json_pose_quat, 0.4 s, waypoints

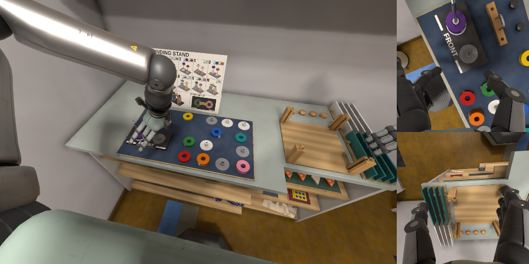R 472 -504 240, 0 0 -100, 0 100 0, 126, tips 0 -75 145, 23 74 147, 0 74 147, -23 74 147. L 482 258 131, 17 30 -94, 88 -47 0, 77, tips 0 48 145, 23 -102 129, 0 -47 146, -23 -100 131. Base. Head 12 50. Camera 129 15 596, 63 13 -77, 20 -98 0
{"right": {"position": [0.472, -0.504, 0.240], "rotation": [0.001, 0.000, -1.000, 0.000], "gripper": 0.126, "thumb": [0.000, -0.075, 0.145], "index": [0.023, 0.074, 0.147], "middle": [0.000, 0.074, 0.147], "ring": [-0.023, 0.074, 0.147]}, "left": {"position": [0.482, 0.258, 0.131], "rotation": [0.089, -0.844, -0.506, -0.153], "gripper": 0.077, "thumb": [0.000, 0.048, 0.145], "index": [0.023, -0.102, 0.129], "middle": [0.000, -0.047, 0.146], "ring": [-0.023, -0.100, 0.131]}, "base": [0.000, 0.000, 0.000], "head": [0.201, 0.873]}

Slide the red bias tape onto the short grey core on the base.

{"right": {"position": [0.472, -0.505, 0.240], "rotation": [0.000, 0.000, -1.000, -0.001]}, "left": {"position": [0.450, 0.142, 0.067], "rotation": [0.075, -0.890, -0.422, -0.157], "gripper": 0.079, "index": [0.023, -0.103, 0.129], "middle": [0.000, -0.046, 0.146], "ring": [-0.023, -0.103, 0.128]}, "head": [0.199, 0.873]}
